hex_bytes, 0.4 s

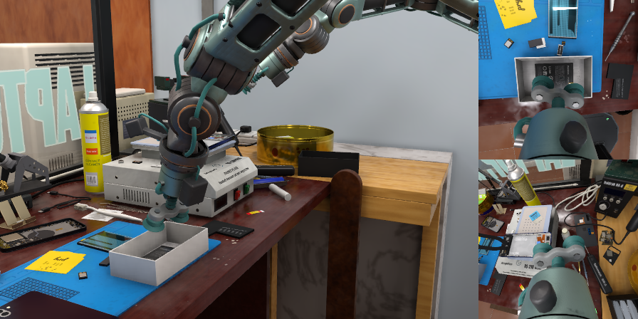R 11 110 1189, -76 63 14, 18 0 98, 40. L -111 267 735, -26 93 26, 68 -1 73, 40. Camera 1090, 0 23 97, 100 0 0

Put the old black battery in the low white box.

8008018008008008000007F782A63D88EB67840000
